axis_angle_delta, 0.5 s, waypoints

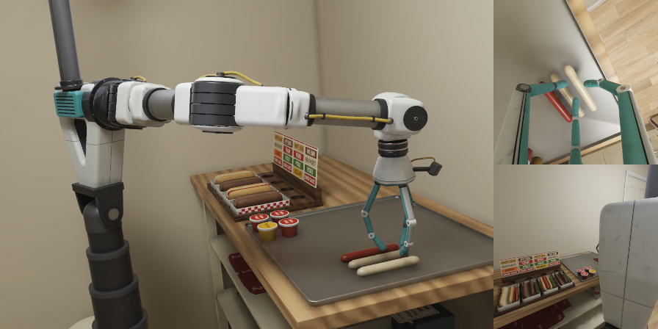R 285 -767 56, 0 0 -100, -100 1 0, 39, tips 0 -26 199, 22 13 200, -22 13 199. Base. Camera -625 -1296 504, 67 71 -23, 71 -70 -10

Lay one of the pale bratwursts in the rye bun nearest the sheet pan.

position: 0.2 -0.1 -3.4; rotation: 0.05 0.04 1.00 1.2; gripper: 3.9; thumb: 0.0 0.1 0.0; index: 0.0 0.0 0.0; middle: 0.1 0.0 -0.1
